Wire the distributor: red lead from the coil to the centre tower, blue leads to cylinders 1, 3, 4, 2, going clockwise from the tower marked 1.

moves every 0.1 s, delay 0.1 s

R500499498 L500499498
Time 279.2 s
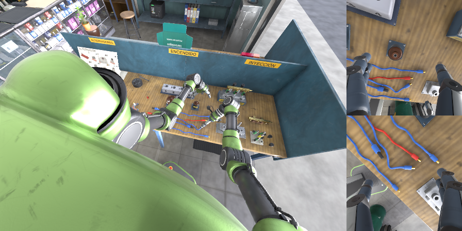C563 R569703342488598517578499563126t500425646i512574647m488574647e566636261 L560696395511599510599489494126t500575645i512426647m488426647e491642316

R500496498 L500496499
R500489498e501489502 L500489499e501489502
R500481499e501480502 L500480499e501480502
R500474499e501472503 L500474498e501473502
R500475499e501471503 L499475498e501472502
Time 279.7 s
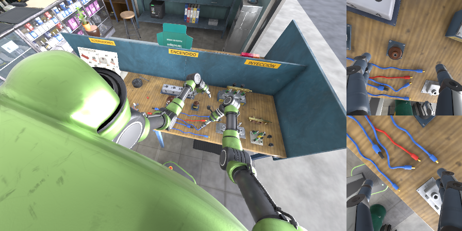C563 R569702342488598516578499563126t500425646i512574647m488574647e566636260 L560695395512599510599489494126t500575645i512426647m488426647e491642316

R500482498e501478503 L499482498e501479502
R500490498
hold
hold
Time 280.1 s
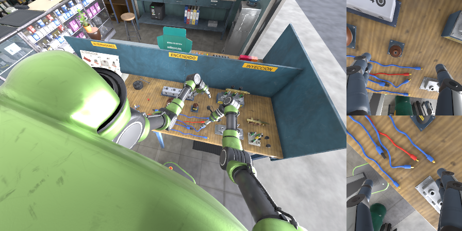C563 R569703342488598517578499563126t500425646i512574647m488574647e566636261 L560696395511599510599489494126t500575645i512426647m488426647e491642316

hold
hold
hold
B501500501
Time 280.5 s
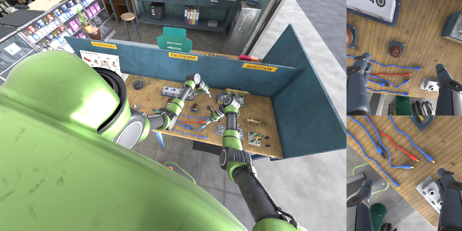C563 R569703342488598516578499563126t500425646i512574647m488574647e566636260 L560696395511599510599489494126t500575645i512426647m488426647e490642316

B506502510
B515506525
B525510542
B534514555
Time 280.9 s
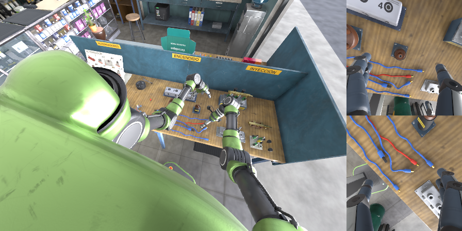C562 R570702343488598517578499563126t500425646i512574647m488574647e566636261 L560695396511599511599489494126t500575645i512426647m488426647e492642318

B540517565
B543519571
B543519573
B541518569
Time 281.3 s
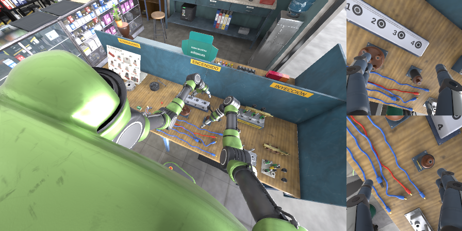C563 R569703342488598516578499563126t500425646i512574647m488574647e566636256 L560696395511599510599489494126t500575645i512426647m488426647e492642313

B536515561
B529512549
B520508535
B510504518
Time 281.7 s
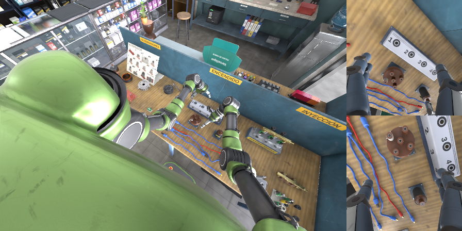C563 R569703341488598516578499563126t500425646i512574647m488574647e566637256 L560696394512599510599489494126t500575645i512426647m488426647e491643313

hold
hold
hold
hold
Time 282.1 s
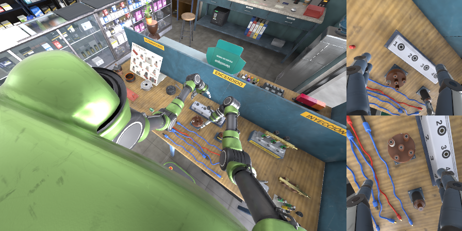C563 R569703341488598517578499563126t500425646i512574647m488574647e566637260 L560696394512599510599489494126t500575645i512426647m488426647e490643315

L500501502
hold
hold
hold
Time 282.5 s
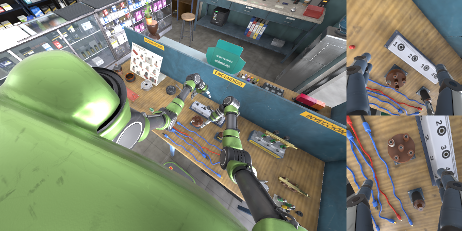C563 R570703342488598516578499563126t500425646i512574647m488574647e566636260 L560696395511599510599489494126t500575645i512426647m488426647e491642316

hold
hold
hold
hold
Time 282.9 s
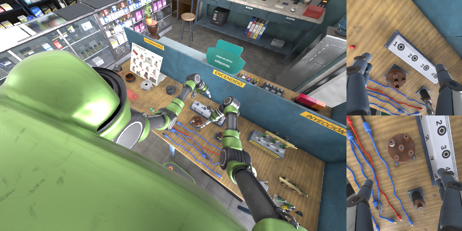C563 R569703342488598517578499563126t500425646i512574647m488574647e566636261 L560696395512599510599489494126t500575645i512426647m488426647e490642316

hold
R502501493504499498500t500506500i500494500m500494500 L494502495503504501500t500494500i500506500m500506500
R505503486508499496500t500512500i500488500m500488500 L488504490505509503500t500488500i500512500m500512500
R508506477511498494500 L480507483508514505500t500488500i500512500m500512500
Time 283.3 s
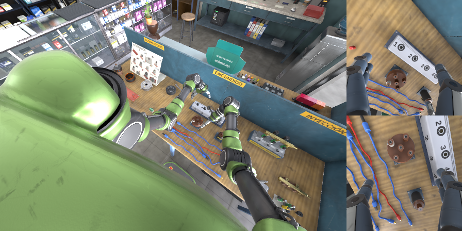C563 R570703341489598518578497563126t500428646i512571647m488571647e566637260 L559696394511599511599490492126t500572646i512429647m488429647e490642315

R511507472512498493500t500511499i500490499m500490499 L475508479510518506500t500489500i500511500m500511500
R513508469511497493500t500511500i500489500m500489500 L472510476511521507500t500489500i500511500m500511500
R514508469509497493500t500511500i500489500m500489500 L471511477511522507500t500489500i500511500m500511500
R514509470507497493500t500512500i500488500m500488500 L472512478510523508500t500489500i500511500m500511500
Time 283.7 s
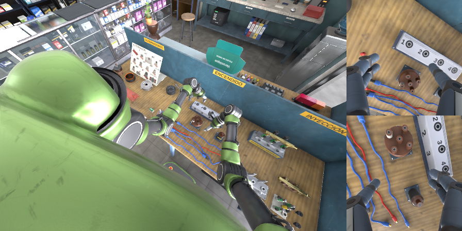C563 R573705334496595530575484564097t500443646i512556647m488556647e563646247 L551699389508598520596498472097t500558646i512444647m488444647e486647309

R513509471506497493500t500511500i500489500m500489500 L471513478509523508500t500489500i500511500m500511500
R513509471505497494500t500511500i500489500m500489500 L471512478509523509500t500489500i500511500m500511500
R513509470505497494500t500512500i500488500m500488500 L471511478508524509500t500489500i500511500m500511500
R513509470504497494500t500512500i500488500m500488500 L471511478508524509500t500489500i500512500m500512500
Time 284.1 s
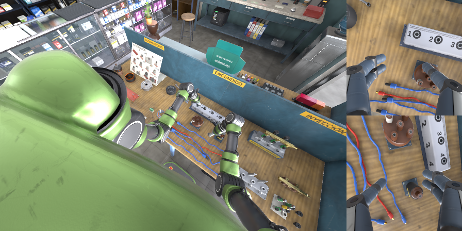C563 R578708324501593536572474565071t500456646i512543647m488543647e561651235 L542703383506596529586510449071t500545646i512456647m488456647e481651301

R513509470503498494500t500512500i500488500m500488500 L471511478507524509500t500488500i500512500m500512500
R513509471502498494500t500506499i500495499m500495499 L471512477506524509500t500496499i500503499m500503499
R512509471502498494500t500503500i500497500m500497500 L472512478505524509500t500488497i500509498m500509498
R513509472501497494500t500505499i500496499m500496499 L472512479505524509500t500497499i500502499m500502499
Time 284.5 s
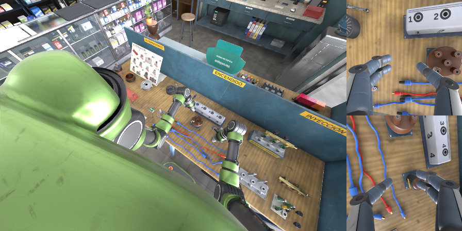C563 R582711316506592539568467566048t500467645i512532646m488532646e559655226 L533707377506593535568522430050t500534646i512467647m488467647e476654295

R513509472501497494500t500512497i500490498m500490498 L471512479505524509500t500490498i500508499m500508499
R513509472500497494500t500503500i500498500m500498500 L470511478504524509500t500502501i500500501m500500501
R513509471500498494500t500497501 L470511478504524509500
R513508471500498494500 L470511478503524509500
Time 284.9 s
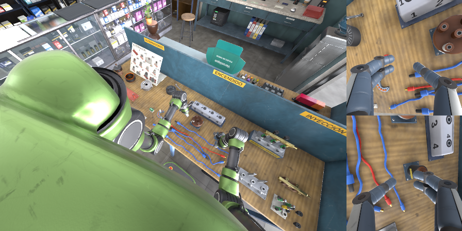C563 R586714307511591540563462568036t500474644i512527646m488527646e556656218 L523711370507592539544532416039t500528644i512472646m488472646e472656288

R513509471499498495500t500496501 L470512478503524509500t500502501
R513509471498497495500 L470512478502524509500
R513510471498497495500 L469512477501525509500
R513511472498497495500 L469513477501525509500
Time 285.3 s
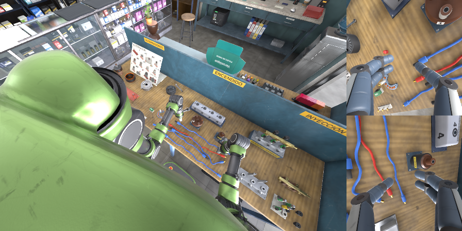C563 R590717298515591540559460570044t500469646i512529646m488529646e554657212 L514715364509591540517538409044t500531645i512470647m488470647e468657281

R513512473497496495500 L468513477501525509500
R512513474496496495500 L468514477500525509500
R511514476496495495500 L469514478499524509500
R509516479495494496500 L473516481498524508500
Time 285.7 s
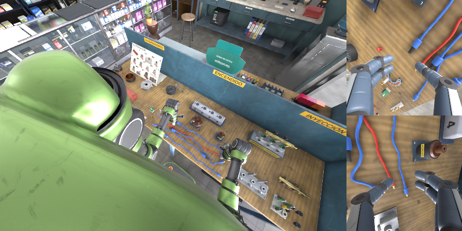C563 R594721290518591538554459573044t500469646i512529646m488529646e552658207 L504720357511592538488539409044t500531646i512470647m488470647e465658274

R507518483495493497500 L478519485497524508500
R506519488494492497500 L485522490496525508500
R505520491493491498500 L491525494495524508500
R504518493493491498500 L495523497495522506500
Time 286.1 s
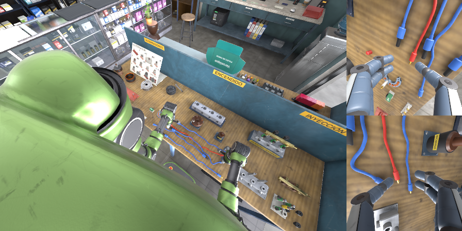C563 R597727285518592534547462580044t500469646i512529646m488529646e551658206 L497726353512594532460534415044t500531646i512470647m488470647e463658271

R502515495494492499500 L498520498495518505500
R501510496 L499512499496512503500
L499506499498506502500
hold
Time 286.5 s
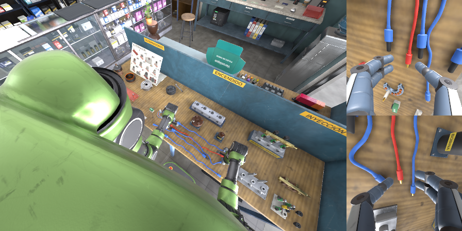C563 R598732283516594529540466585044t500469646i512529646m488529646e552657208 L496732352513596524443527422044t500531646i512470647m488470647e464658274

hold
hold
hold
R500504500494500502500t500505500i500496500m500496500 L501504500496499503500t500496500i500504500m500504500
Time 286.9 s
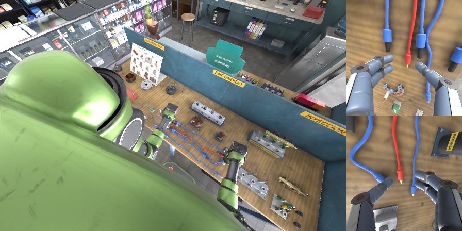C563 R598732283517594529540467586044t500469646i512529646m488529646e553657208 L496732352512596524442527423044t500531646i512470647m488470647e465658275

R500508501488500505500 L502508500492499506500t500489500i500511500m500511500
R501512502483501507500t500505500i500496500m500496500 L503512500489499509500t500494498i500504499m500504499
R501514503482501508500t500505500i500496500m500496500 L503513501489499509500t500498500i500502500m500502500
R501514502485501507500t500505500i500496500m500496500 L503514501491499508500t500498500i500501500m500501500
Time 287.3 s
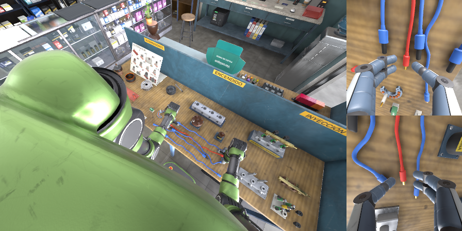C563 R598735283512598517541479589035t500474646i512526646m488526646e556657215 L497735353506598517441517421030t500524645i512477646m488477646e467657280

R500513501489500505500i500496500m500496500 L502513500493499505500t500490497i500508498m500508498
R500513499t500503499i500498500m500498500 L501512499496499503500t500498500i500502500m500502500
R500512499497500501500t500508498i500495499m500495499 L499511499t500499500i500501500m500501500
R500510499t500502499i500499500m500499500 L499510499t500495499i500504499m500504499
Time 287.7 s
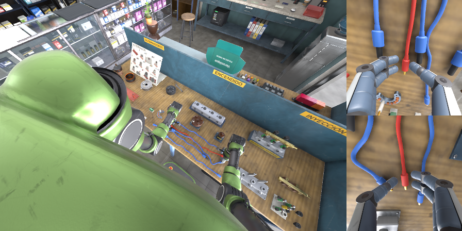C563 R598740283506600506542492590027t500479645i512522646m488522646e561655224 L497740352500600509442507419022t500519644i512480646m488480646e471656287

R500507499t500504499i500497499m500497499 L499508500t500485495i500511497m500511497
R500504500t500496501i500500501m500500501 Lt500482492i500514495m500514495
L500502500t500488495i500510497m500510497
Ri500501501m500501501 Lt500511505i500494503m500496503
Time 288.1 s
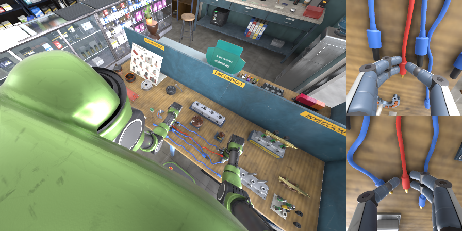C563 R598742283506600505543493590022t500482644i512520646m488520646e563654226 L497742353499600509442507419007t500510641i512487644m488485644e472656289

R500501499t500496501 Lt500513506i500493504m500495503
Rt500496502 Lt500514506i500492504m500495503
Rt500495502 Lt500510503i500497501m500497501
Rt500496502i500499500m500499500 Lt500507503i500502500m500502500
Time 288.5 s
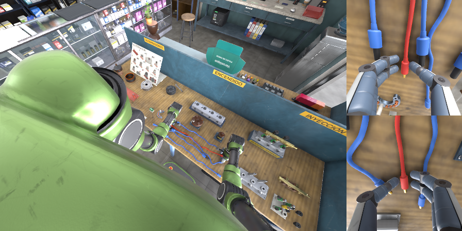C563 R598742284506600505543493590023t500481645i512520647m488520647e563654227 L497742353499600509442507419021t500518645i512480648m488481647e472656289

Rt500503501i500495500m500495500 Lt500502500i500507499m500507499
Lt500499500
Rt500504501i500495500m500495500 Li500506500m500506500
Rt500505500i500495500m500495500 Li500506500m500505500
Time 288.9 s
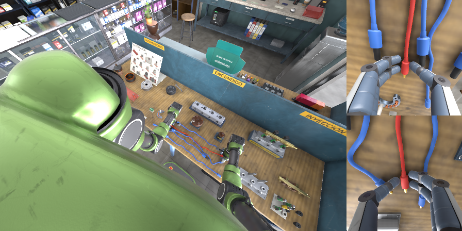C563 R598742283506600505543493590018t500482645i512517647m488517647e563654227 L497742353499600509442507419015t500518645i512486647m488486647e472656289

Rt500505500i500495500m500495500 Li500505500m500505500
Rt500505500i500495500m500495500 Li500506499m500501499
Rt500501500i500499500m500499500 Li500506499
Rt500510496i500493497m500492497 Lt500499500i500501499m500502499
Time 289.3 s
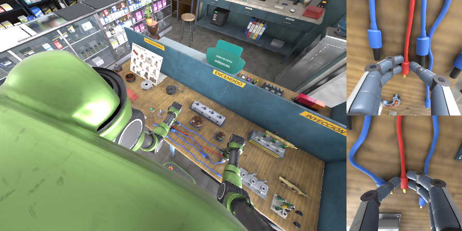C563 R598742283506600504543494590012t500484646i512513647m488513647e563654227 L497742353499600509442507419011t500518645i512491647m488488647e472656290

Rt500518491i500487494m500486494 Lt500490497i500507497m500510497
Rt500523487i500482491m500482491 Lt500482492i500513494m500516494
Rt500522489i500483492 Lt500477489i500517492m500519492
Rt500520490m500481491 Li500517491
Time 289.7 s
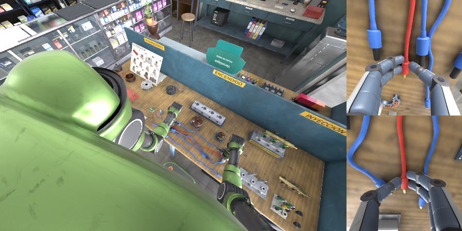C563 R598742283506600505543493590008t500488644i512512646m488513647e563654227 L497742353499600509442507419008t500516645i512492646m488490646e472656289

R500501499t500519491i500482492
L500501499
R500502499 L500502499
Li500517492
R500503500
hold
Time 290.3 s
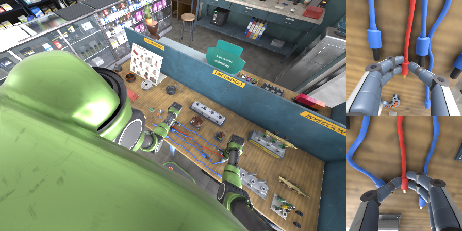C563 R598742283506600505543493590008t500488644i512512646m488513647e563654227 L497742353499600509442507419007t500515644i512492646m488490646e472656289

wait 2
R500494501504502500500 L502494499502498496500
R500485503508504501500 L504485499504496492500
R499472505514507501500 L506472500507493486500
R498462505518509502500t500515494i500487494m500486494 L507462499510492483500
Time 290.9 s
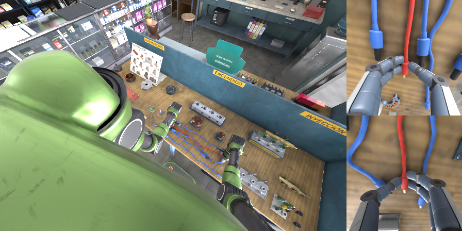C563 R598741284506600508544490589008t500488644i512512646m488513647e562654224 L498741353502599510443510418007t500515644i512492646m488490647e471656287

R497457505521510502500t500514495i500488495m500487495 L508457498511491481500
R497456506522510502500t500515494i500487494m500486494 L508456498512490480500
R497456507522510502500 L510456499511490479500
R497457508521510503500t500514494i500488495m500487495 L511457499511489479500
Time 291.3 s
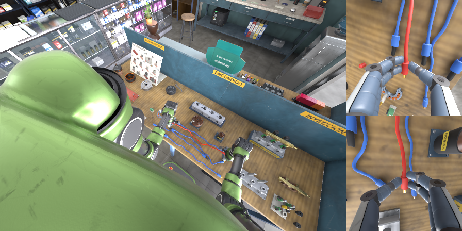C563 R598729287506596528553473581009t500487644i512512647m488513647e557657214 L501728353520596522455529415007t500515644i512492646m488490647e465658276

R495458507521511504500 L512459497509489478500
R493460505521511506500 L513461493507489478500
R490462502521512507500 L514465488505489477500
R488465499521512509500t500516493i500487494m500486494 L515468484503490477500
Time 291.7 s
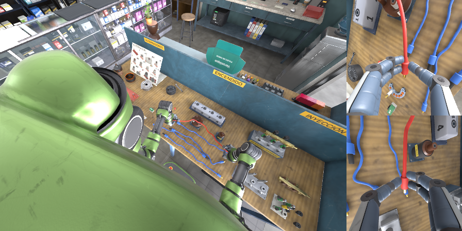C563 R596715289508587548563458566009t500487644i512512647m488513647e551658205 L505715353538586535475546415007t500515644i512492646m488490647e462657266

R486468497521511510500t500514494i500487495 L516471482501490477500
R486471497521511511500 L516474481499490477500
R486473498521511511500m500487495 L517476481498490477500
R487475499520511512500 L517478482498490477500
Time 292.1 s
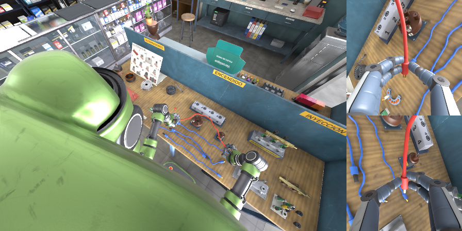C563 R593704290507575566575452546009t500487644i512512647m488513647e544657198 L510705348553574541497551414007t500515644i512492646m488490647e460656257

R489477502520511512500 L519480486499490477500
R493481505520511512500 L521484490499490477500
R497486510520512512500 L524489496499490477500
R501491515520512512500 L527494501498490477500
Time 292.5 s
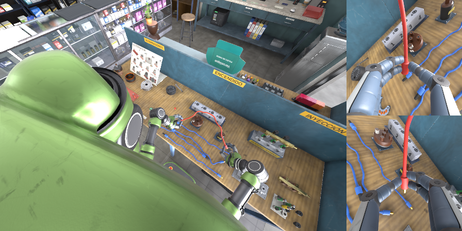C563 R589696291508559580585454526009t500487644i512512647m488513647e537656192 L517698343565560546519547414007t500515644i512492646m488490647e459654248

R506495520520512511500 L530499506498490477500
R508499523520511511500 L532502510498490477500
R510501525520511511500 L533503513498490477500
R510502526520511512500 L534504514499490477500
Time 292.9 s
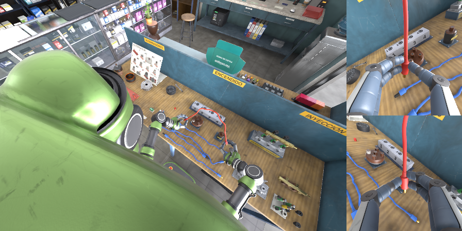C563 R590694297513542590592462505009t500487644i512512647m488513647e536656191 L526697345573544553539537416007t500515644i512492646m488490647e457654247

R511502527520512512500 L534504514499490477500
R511501528520512512500t500516492i500485493m500485493 L535505514499490477500
R511502528520512511500t500514494i500487494m500487494 L536504514498490477500
R511502528520511511500t500516493i500485494m500485494 L535505514498490477500
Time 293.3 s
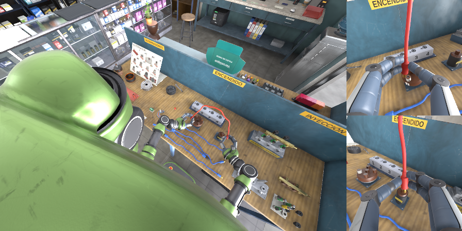C563 R594694306520523595596475486009t500487644i512512647m488513647e539656193 L538698349575526560556523420007t500515644i512492646m488490647e456655252

R510502525518510510500t500518492i500484493m500483493 L532504513498491480500
R509501521514508508500t500517492i500485493m500484493 L526504511499492484500
R505501513509506505500t500514494i500487494m500486494 L517502507499495489500
hold
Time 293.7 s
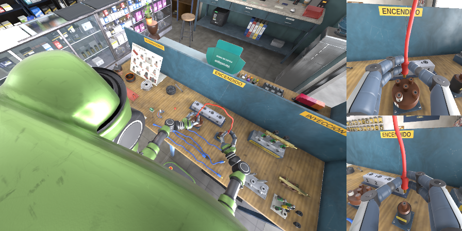C563 R598694315529506595595490471008t500488644i512512647m488513647e544657197 L548699354573510568567507426007t500515644i512492646m488490647e457656260

R499499501502501501500
R499499499 L500499498
hold
hold
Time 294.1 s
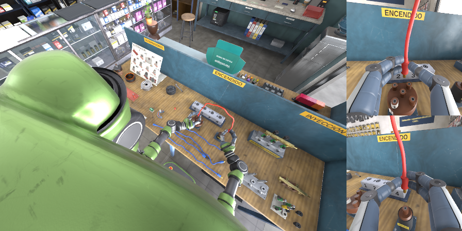C563 R599694316532503595595494468009t500487644i512512647m488513647e545657198 L551699354572507569569503428007t500515644i512492646m488490647e457657262

hold
R500512500 L500512501500501500500
R501525502 L501525501501502500500
R501539505500500499500 L503538504501503500500
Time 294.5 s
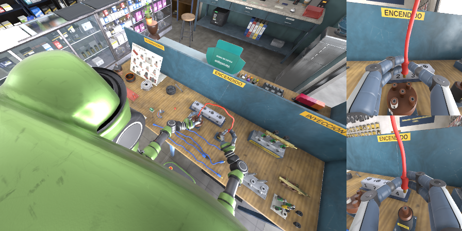C563 R599695317532503595595494468009t500487644i512512647m488513647e546657199 L551700355572507569569503428007t500515644i512492646m488490647e458657263

R503544509 L506543506501503500500
R503539511 L508538508
R503530511 L508529508500502500500
R501517507 L505517505
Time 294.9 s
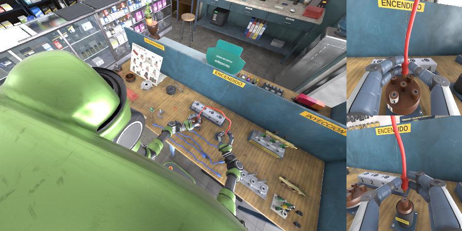C563 R600708319532502595595493468009t500487644i512512647m488513647e552658206 L553712356574506567567503426007t500515644i512492646m488490647e463658272

R500508503500500500500
hold
hold
hold
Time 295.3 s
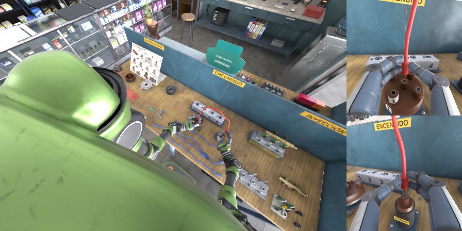C563 R600712321532502595595493468009t500487644i512512647m488513647e555657209 L554716357575506566566503425007t500515644i512492646m488490647e466657276

hold
R500499500
R500500500
R499502499
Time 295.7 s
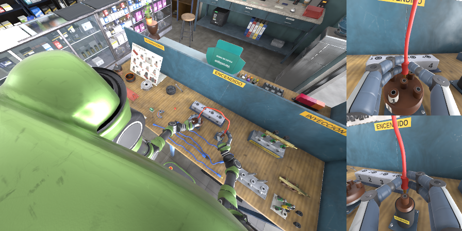C563 R600712321532502595595493468009t500487644i512512647m488513647e555657210 L554716358575506566566503425007t500515644i512492646m488490647e466657277

R499505498
R499506498
R499507499
R499507499
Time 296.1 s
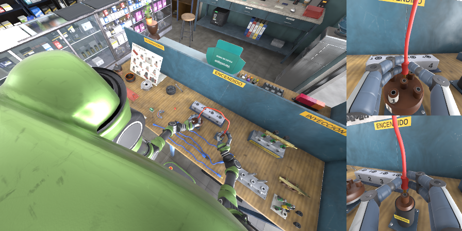C563 R600713321532502595595493468009t500487644i512512647m488513647e556657210 L554716358575506566566503425007t500515644i512492646m488490647e466657277

R499507500
R499507499
R500507499
R500508499t500516493i500485493m500484493
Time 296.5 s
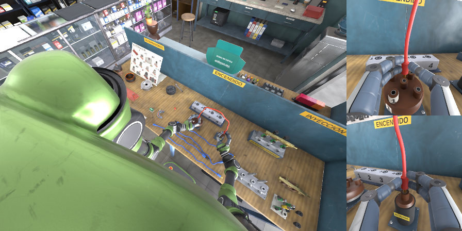C563 R600716321532502595595493468009t500487644i512512647m488513647e557657212 L554716358575506566566503425007t500515644i512492646m488490647e466657277

R500509499t500518492i500483492m500483492
R500509500500500500500t500520490i500481491m500481491
R499510499
R499512499
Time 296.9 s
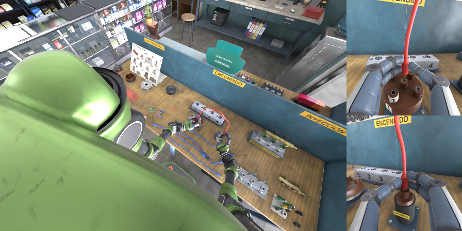C563 R601717321532501595595493468008t500488644i512512647m488513646e559657214 L554716358575506566566503425007t500515644i512492646m488490647e466657277

R499513499t500519491
R500513499
R500514499t500520490i500482492m500482492
R501500501500500500500
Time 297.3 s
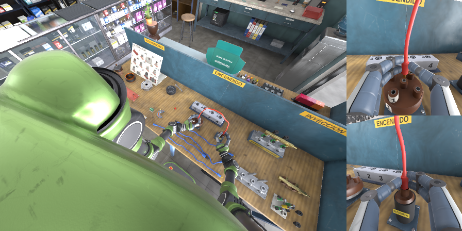C563 R601719322532500595595492469008t500488644i512513647m488513646e561656217 L554716358575506566566503425007t500515644i512492646m488490647e467658278

R500500500498500501500
hold
hold
hold
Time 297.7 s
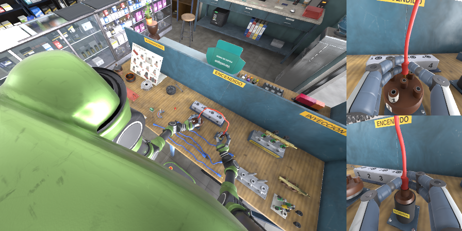C563 R600718321531501595595492469008t500488644i512512647m488513646e560656216 L554716358575506566566503425007t500515644i512492646m488490647e467657277

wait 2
R500501500500500500500
hold
L500502499
R500501500499500501500 L499504499501500499500
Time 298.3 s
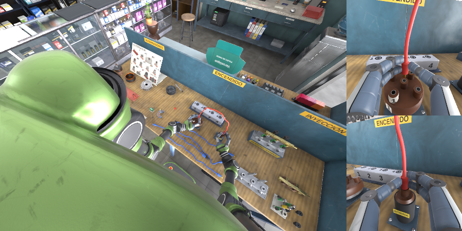C563 R600718321531501595595492469008t500488644i512512647m488513646e560656215 L554716358575506566566503425007t500515644i512492646m488490647e466657277

L499506499
L499506499
L500506499
L500507499
